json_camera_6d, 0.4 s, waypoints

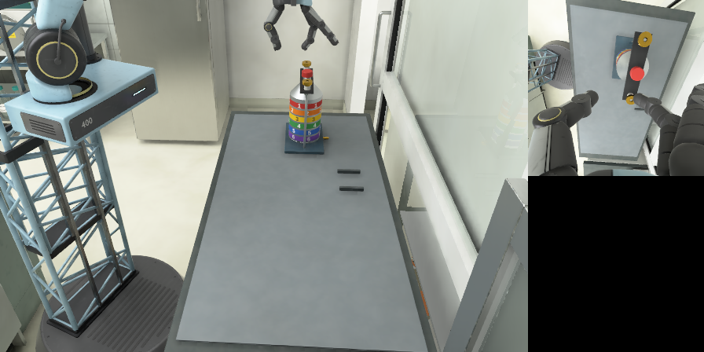R 82 -399 1337, 1 83 56, 100 -1 0, 59, tips 0 -42 176, 30 123 159, 0 40 178, -30 125 157. Base. Camera 787, -1 -82 -57
{"arm": {"position": [0.082, -0.399, 1.337], "rotation": [-0.004, -0.560, 0.829, 1.000, -0.013, -0.003], "gripper": 0.059, "thumb": [0.000, -0.042, 0.176], "index": [0.030, 0.123, 0.159], "middle": [0.000, 0.040, 0.178], "ring": [-0.030, 0.125, 0.157]}, "base": [0.000, 0.000, 0.000]}

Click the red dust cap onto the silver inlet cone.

{"arm": {"position": [0.050, -0.402, 1.320], "rotation": [-0.005, -0.557, 0.831, 1.000, -0.007, 0.001], "gripper": 0.060, "thumb": [0.000, -0.042, 0.175], "index": [0.030, 0.125, 0.156], "middle": [0.000, 0.041, 0.178], "ring": [-0.030, 0.125, 0.157]}, "base": [-0.001, 0.000, 0.000]}
